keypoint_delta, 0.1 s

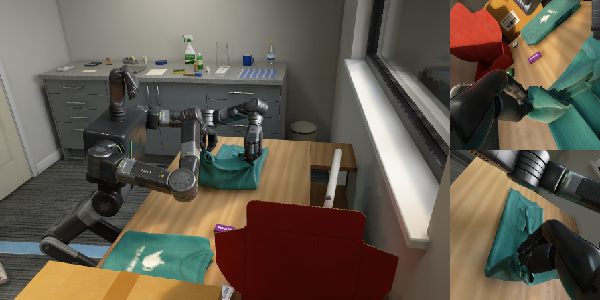R -116 689 1390, 0 100 0, 47 0 88, 0, tips 12 40 123, 21 50 126, 3 49 126, -12 47 122, -28 49 109. L 81 710 1342, -2 100 -8, 24 8 97, 2, tips 15 -37 125, 22 -54 127, 6 -53 126, -13 -49 122, -28 -49 109. Base. Camera 879, -2 45 89, 100 4 0

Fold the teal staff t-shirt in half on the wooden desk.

R500500500t508536480i497476487m503487493r500501500l500501500 L500500500499500496501500505t505456476i496527487m499513493r501502499l500500500 B507551501
